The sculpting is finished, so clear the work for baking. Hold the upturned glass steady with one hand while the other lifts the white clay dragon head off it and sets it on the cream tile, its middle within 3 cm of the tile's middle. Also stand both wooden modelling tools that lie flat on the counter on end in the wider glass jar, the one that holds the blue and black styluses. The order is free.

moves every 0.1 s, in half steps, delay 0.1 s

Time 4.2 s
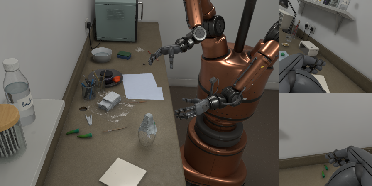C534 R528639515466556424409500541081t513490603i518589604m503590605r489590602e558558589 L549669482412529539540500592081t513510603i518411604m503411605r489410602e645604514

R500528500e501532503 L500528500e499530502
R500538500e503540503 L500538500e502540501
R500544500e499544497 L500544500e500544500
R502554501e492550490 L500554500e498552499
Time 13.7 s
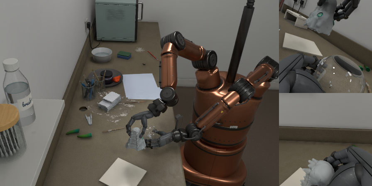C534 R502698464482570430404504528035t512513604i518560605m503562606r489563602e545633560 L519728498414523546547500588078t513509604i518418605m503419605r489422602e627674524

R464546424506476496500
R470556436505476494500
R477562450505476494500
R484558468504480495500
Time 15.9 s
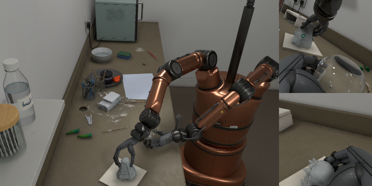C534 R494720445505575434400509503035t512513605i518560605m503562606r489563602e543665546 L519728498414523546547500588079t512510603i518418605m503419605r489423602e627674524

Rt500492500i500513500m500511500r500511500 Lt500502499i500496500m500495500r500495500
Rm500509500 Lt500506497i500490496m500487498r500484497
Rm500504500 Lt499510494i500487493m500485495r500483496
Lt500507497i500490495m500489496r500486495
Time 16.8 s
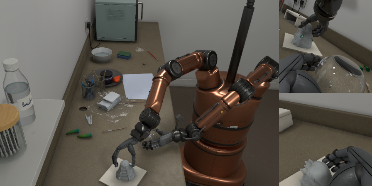C534 R494720445505575434400509503056t512505605i518574606m503574605r489574602e543665546 L519728498414523546547500588081t512519599i518403600m503402601r489402598e627674524

R501492507 L508496497
R501482513 L517494492
R497466525 L529490485e514478489
R498454534t500494500i500506500m500506500r500506500 L540488481
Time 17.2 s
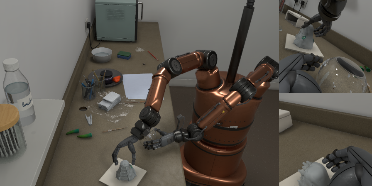C534 R494717448505575434400509503056t512505605i518574606m503574605r489574602e541660549 L523727496414523546547500588081t512519599i518403600m503402601r489402598e629672522

R498448543503504499500t500484499i500513500m500516500r500515500 L547486478
R499448550504510500500 L551484475499500497500
R499460561507518499500i500509498r500510499 L551484475497498492500
R496470571510524498500e494448537 L546480475493496486500
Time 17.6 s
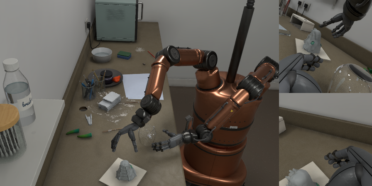C534 R493707458500577436401509510081t512490603i518586605m503589606r489589602e539646557 L533724491414526545547500589081t512519599i518403600m503402601r489402598e635664518

R496484582512526499500r500501500 L540474481492494479500
R496494591512528499500 L536470483489492475500
R496504597513530499500 L533468484488492473500
R496510597514530498500 L531464485486492472500
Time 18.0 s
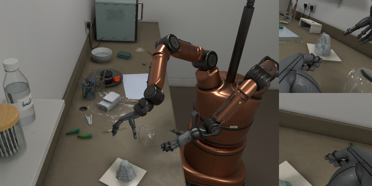C534 R492705477488582444405508531081t512489603i518586605m503590605r489590602e539636565 L541719486418543538541499591081t512519599i518403600m503402601r489402598e639649519

R494518596512528497500 L531462485487490470500
R494522596512528499500 L531462485487490470500
R495526594512528499500 L529466485488492473500
R496530592512528499500 L529472485487492475500
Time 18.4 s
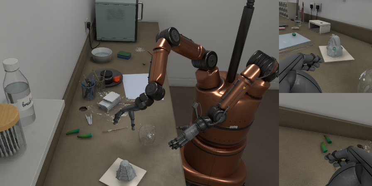C534 R490709495480586453413506548081t512489603i518586605m503590605r489590602e539632570 L547712483426560529535499593081t512519599i518403600m503402601r489402598e640638525

R496536591512526499500 L522482490491494481500
R495540588512526499500 L513488495495496487500
R495544579512526499500 L506494496
R495544570512526499500e485518504
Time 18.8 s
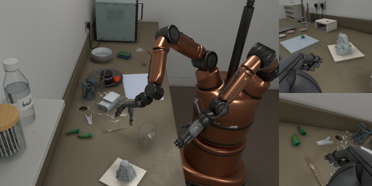C534 R489717515472589465424502565081t512489603i518586605m503590605r489590602e539630574 L552709481433571523532500595081t512519599i518403600m503402601r489402598e640631530

R497536551507518499500 L500500500
R499524530504512500500
R501512513503506499500
hold
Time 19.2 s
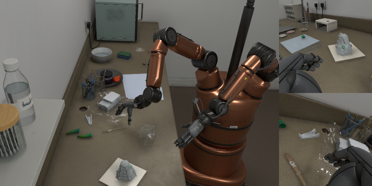C534 R488724525469591473433498574081t512489603i518586605m503590605r489590602e536633574 L552709481433571523532500595081t512519599i518403600m503402601r489402598e640631530

hold
hold
Rm500499500
Ri498503499m500485499r500494501
Ri497503499m500463489r500468497
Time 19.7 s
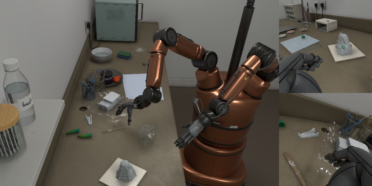C534 R488725525469591474433499574081t512489603i518586605m503589605r489590602e536633574 L552709481433571523532500595081t512519599i518403600m503402601r489402598e640631530

Ri496503499m501452469r502447475
Ri497501499m502465462r502454458
Rm502483472r503476460
Rm501496488
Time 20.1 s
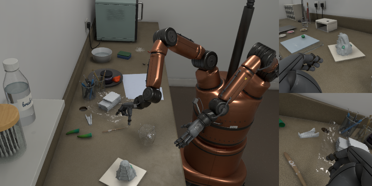C534 R488725525469591474433499574061t512489603i514587605m504539573r491535572e536633574 L552709481433571523532500595081t512519599i518403600m503402601r489402598e640631530

Rm500498494
Rm500499495r500500495
Rt500505501i499497500
R500500500t500511499i499490495
